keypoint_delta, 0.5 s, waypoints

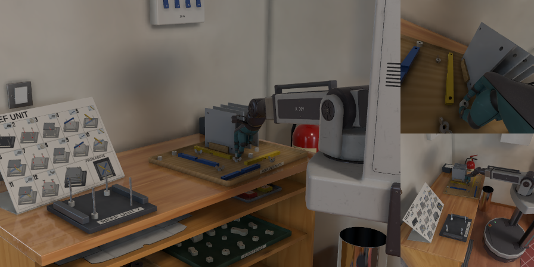R 139 602 1991, -15 99 -3, -24 0 97, 0, tips 16 35 121, 16 62 122, 7 31 73, -8 28 67, -17 30 58. Base. Camera 627, 0 25 97, 100 1 0

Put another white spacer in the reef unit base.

R460424473503499495501500504t501510496i501490497m500501497r499501497l500501499 B500500500
